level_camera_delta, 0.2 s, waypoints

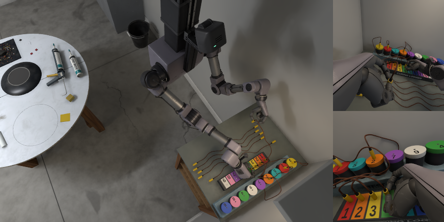R 523 1315 150, 69 68 26, 25 12 -96, 0, tips 14 35 109, 22 56 109, 5 45 63, -12 43 56, -28 40 50. L 519 1161 412, -50 70 -50, -78 -12 61, 0, tips 16 -36 109, 22 -56 110, 5 -45 63, -12 -43 56, -28 -40 51. Base. Camera 1367, -1 92 38, 100 1 0

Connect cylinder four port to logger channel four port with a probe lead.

R501494501501500501502t500498500i500502500m500500500r500499500l500500501 L500500500t502492496i499508496m500500500r500500500l500501500 B500500500
